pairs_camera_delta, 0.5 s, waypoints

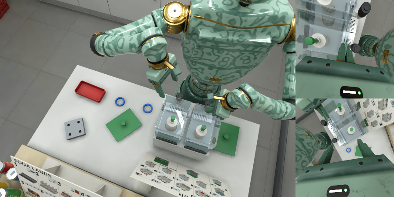R 78 -46 773, 31 58 75, -59 74 -33, 76. L 267 50 904, -33 28 90, 33 -86 39, 3. Base. Camera 1869, -3 -43 -90

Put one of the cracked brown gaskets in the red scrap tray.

R: position x=+37 y=+24 z=+5 rotation rx=+2.3 ry=+4.6 rz=+10.2 | L: position x=+4 y=-28 z=-62 rotation rx=-0.3 ry=-0.2 rz=+0.0 grip=-3 | base forward=+0 left=+0 turn_left=+0.0
